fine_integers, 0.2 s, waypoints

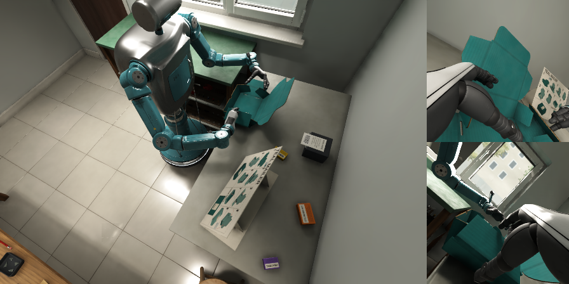R 490 -42 869, -1 63 -77, -1 77 64, 63, tips 15 -6 124, 15 99 125, 6 44 74. L 516 210 898, -1 -99 -14, -100 2 -4, 96, tips 15 11 123, 21 -105 125, 4 -105 125. Base. Camera 744 -709 1805, -27 44 -86, 90 44 -6
49019,-4232,86858,273,-29533,-10581,6250,1469,-617,12438,1489,9890,12523,642,4376,7440,51646,20999,89789,12816,-13501,11554,9600,1487,1051,12349,2134,-10485,12450,410,-10466,12545,0,0,0

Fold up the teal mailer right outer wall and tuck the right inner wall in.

49031,-4194,86843,263,-29570,-10389,6229,1477,-612,12441,1496,9884,12527,640,4371,7445,51646,20999,88389,12489,-12507,11994,9584,1500,1148,12297,2130,-10580,12453,410,-10511,12548,45,1,0
